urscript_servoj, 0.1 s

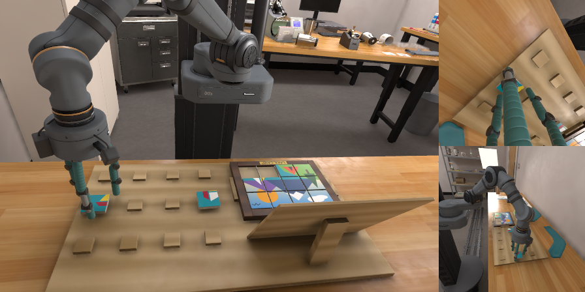R joints -11 62 46 87 -15 55 25, 481 -302 38, -1 0 -100, -100 2 1, 72. Torso joints 736. Base. Camera 931 -130 483, -81 16 -56, 14 99 8
servoj([-0.1850, 1.0763, 0.8072, 1.5100, -0.2616, 0.9684, 0.4439])
rq_move(112)
set_torso([0.736])
set_base([0.000, 0.000, 0.0000])

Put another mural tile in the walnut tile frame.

servoj([-0.1860, 1.0804, 0.8054, 1.5132, -0.2548, 0.9643, 0.4384])
